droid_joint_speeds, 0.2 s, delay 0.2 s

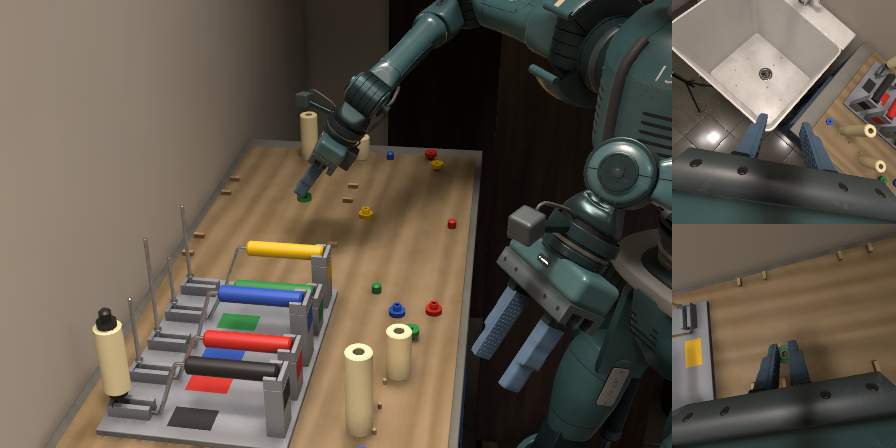R joints 99 88 -120 118 -134 59 77, 430 -462 114, 47 -28 -84, -50 -86 0, 13. L joints 129 69 -121 122 -102 67 55, 479 298 283, 54 0 -84, 0 -100 -1, 44. Torso joints 477. Base. Camera 852 896 807, -29 -83 -48, -94 34 -2

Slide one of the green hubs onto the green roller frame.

[0.30, -0.79, -0.21, -0.39, 0.32, 0.09, 0.29, 1.00, 0.02, 0.00, 0.02, -0.01, 0.04, 0.03, -0.02, 0.60, -0.013, 0.000, 0.000, 0.00]
